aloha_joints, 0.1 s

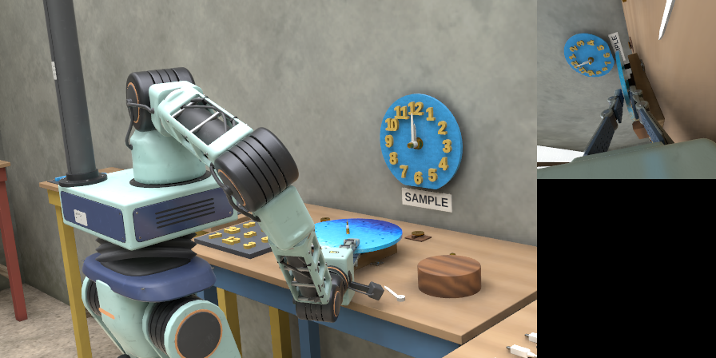R joints 103 98 28 112 49 50 -92, 387 -97 53, 85 53 0, -1 1 -100, 16. Torso joints 419. Base. Camera -623 -1126 535, 60 77 -21, 77 -63 -8
[1.799, 1.707, 0.484, 1.956, 0.858, 0.865, -1.605, 0.12, 0.419, 0.000, 0.000, 0.000]

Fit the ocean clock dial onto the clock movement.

[1.802, 1.702, 0.481, 1.957, 0.856, 0.868, -1.603, 0.16, 0.419, 0.000, 0.000, 0.000]
